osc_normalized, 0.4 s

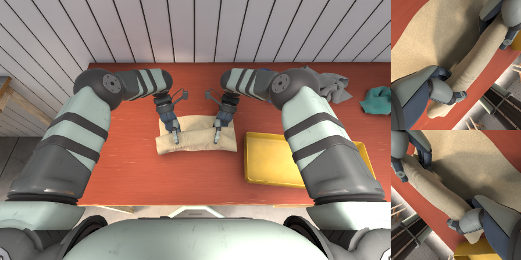R 394 -70 902, -97 21 -9, 12 14 -98, 13, tips 13 32 103, 17 55 105, 4 59 105, -11 53 102. L 392 64 903, -98 -20 -8, -11 14 98, 18, tips 13 -25 105, 18 -57 105, 4 -55 106, -10 -59 102. Base. Head 0 62. Camera 121 0 1515, 47 0 -89, 0 -100 0

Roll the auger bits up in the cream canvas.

[-0.003, 0.001, 0.005, 0.007, 0.013, 0.000, 0.72, 0.000, -0.007, 0.006, 0.000, 0.006, 0.006, 0.000, 0.007, 0.000, 0.000, 0.000, 0.000, 0.000, 0.000, 0.000, 0.000, 0.000, 0.000, 0.57, 0.000, 0.000, 0.000, 0.000, 0.000, 0.000, 0.000, 0.000, 0.000, 0.000, 0.000, 0.000, 0.000, 0.000, 0.000, 0.000, 0.000]
